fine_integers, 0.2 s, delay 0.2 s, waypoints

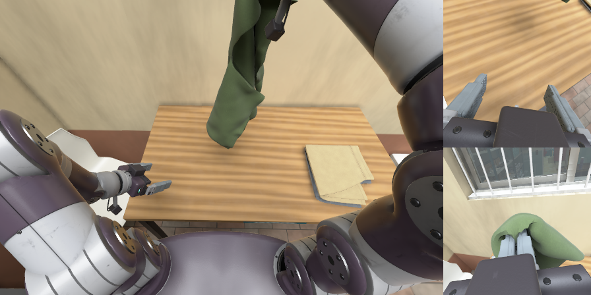R 527 -62 1508, 93 26 -25, 27 -96 0, 7. L 333 225 1019, 55 -45 -70, -64 -77 -1, 94. Base. Camera 16 2 1602, 60 1 -80, 1 -100 0
52684,-6213,150753,-23361,-3174,-18143,701,33345,22509,101934,25223,-9164,10563,9400,0,0,0

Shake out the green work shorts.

52724,-6272,152133,-23328,-3091,-18286,562,33382,22515,101874,25347,-9107,10456,9400,16,-2,-3
